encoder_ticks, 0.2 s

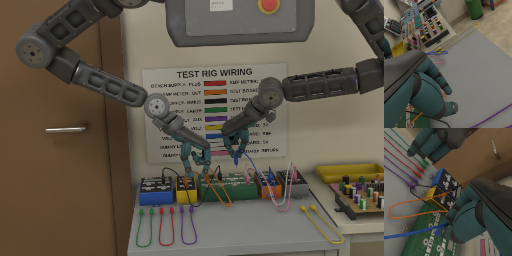R joints 19 44 -81 122 10 -44 -2, 262 -18 157, 28 -3 -96, 13 99 1, 0, tips 15 36 125, 17 53 126, 7 44 64, -10 43 57. L joints 44 58 -113 126 32 -27 -2, 148 103 138, -7 0 -100, -1 100 0, 7, tips 15 -31 124, 15 -63 126, 6 -44 74, -10 -40 66. Torso joints 589. Base. Camera -1296 153 610, 97 -3 -23, -4 -100 -4
2268,2551,1128,3441,2166,1549,2028,0,15,36,125,17,53,126,7,44,64,-10,43,57,2544,2711,764,3487,2417,1744,2022,7,15,-31,124,15,-63,126,6,-44,74,-10,-40,66,589,0,0,2048

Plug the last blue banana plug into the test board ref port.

2359,2539,1120,3373,2399,1578,1976,0,16,45,122,18,44,122,7,44,64,-10,42,57,2544,2710,764,3486,2418,1744,2021,7,15,-31,124,15,-63,126,6,-44,74,-10,-40,66,589,0,0,2048
